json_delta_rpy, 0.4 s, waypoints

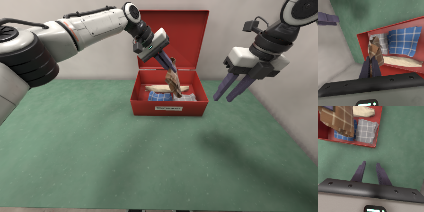R 457 -234 1012, 14 11 -98, 0 -99 -11, 40. L 637 -63 1021, 10 -63 -77, 10 78 -62, 7. Base. Head 0 46. Camera 151 0 1281, 70 0 -72, 0 -100 0

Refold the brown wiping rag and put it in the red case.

{"right": {"position": {"x": -0.1, "y": 0.2, "z": 0.2}}, "left": {"position": {"x": 1.3, "y": -32.2, "z": -51.0}, "rotation": {"roll": -0.2, "pitch": 1.8, "yaw": 0.0}, "grip": 0.04}, "base": {"forward": -0.1, "left": 0.0, "turn_left": 0.0}}
